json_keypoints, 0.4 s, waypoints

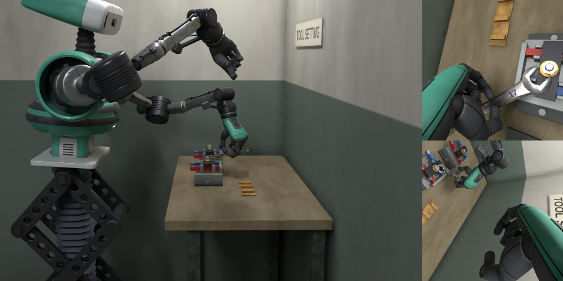R 487 -139 360, 57 -1 -82, 1 100 -1, 17, tips 17 24 106, 17 70 108, 7 43 74, -10 40 66, -22 39 59. L 484 169 72, -22 25 -94, -65 69 33, 4, tips 17 -32 108, 18 -57 107, 6 -45 62, -11 -43 56, -22 -42 51. Base. Camera 374 -1639 442, 3 98 -17, 100 -3 0
{"right": {"points": [418.6, -137.5, 458.7, 486.7, -157.6, 360.1, 487.2, -120.4, 359.9], "thumb": [16.8, 24.2, 106.0], "index": [17.0, 69.5, 107.6], "middle": [6.5, 43.3, 74.3], "ring": [-10.0, 40.4, 65.9], "little": [-21.7, 39.2, 59.5]}, "left": {"points": [510.5, 139.3, 185.0, 475.9, 177.4, 75.9, 491.5, 160.8, 67.9], "thumb": [17.0, -31.9, 108.0], "index": [18.5, -57.3, 107.3], "middle": [6.4, -44.8, 62.4], "ring": [-10.6, -43.4, 56.0], "little": [-22.1, -41.8, 51.2]}, "base": [0.0, 0.0, 0.000]}

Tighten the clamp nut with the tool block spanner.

{"right": {"points": [418.6, -137.8, 458.9, 486.6, -157.9, 360.4, 487.1, -120.6, 360.2], "index": [17.0, 69.6, 107.6], "middle": [6.5, 43.4, 74.4], "ring": [-10.0, 40.3, 65.2], "little": [-21.5, 39.3, 59.5]}, "left": {"points": [508.7, 136.3, 187.6, 475.6, 173.1, 77.8, 488.5, 159.4, 71.2], "thumb": [18.2, -42.6, 100.3], "index": [19.6, -49.0, 103.7], "middle": [6.4, -44.8, 62.3], "ring": [-10.8, -43.6, 55.6], "little": [-21.7, -41.8, 51.2]}, "base": [0.1, 0.0, 0.000]}
